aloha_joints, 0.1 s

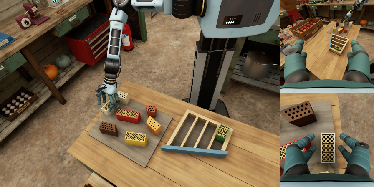R joints 84 116 -126 100 -122 23 -48, 275 -642 81, 41 -29 -87, -58 -82 0, 61, tips 19 -39 131, 19 39 131, -19 39 131, -19 -39 131. L joints 34 37 -16 92 107 -82 24, 516 132 341, 8 -93 -36, -99 -4 -12, 112, tips 19 66 131, 19 -66 131, -19 -66 131, -19 66 131. Torso joints 772. Base. Camera 830 -352 824, -64 -11 -76, -3 99 -13
[0.593, 0.643, -0.279, 1.604, 1.859, -1.429, 0.410, 1.00, 0.019, 0.066, 0.131, 0.019, -0.066, 0.131, -0.019, -0.066, 0.131, -0.019, 0.066, 0.131, 1.471, 2.020, -2.197, 1.743, -2.123, 0.401, -0.830, 0.55, 0.019, -0.039, 0.131, 0.019, 0.039, 0.131, -0.019, 0.039, 0.131, -0.019, -0.039, 0.131, 0.772, 0.000, 0.000, 0.000]

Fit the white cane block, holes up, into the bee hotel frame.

[0.594, 0.643, -0.279, 1.604, 1.859, -1.429, 0.410, 1.00, 0.019, 0.066, 0.131, 0.019, -0.066, 0.131, -0.019, -0.066, 0.131, -0.019, 0.066, 0.131, 1.471, 2.014, -2.204, 1.734, -2.120, 0.393, -0.831, 0.33, 0.019, -0.026, 0.131, 0.019, 0.027, 0.131, -0.019, 0.027, 0.131, -0.019, -0.027, 0.131, 0.772, 0.000, 0.000, 0.000]
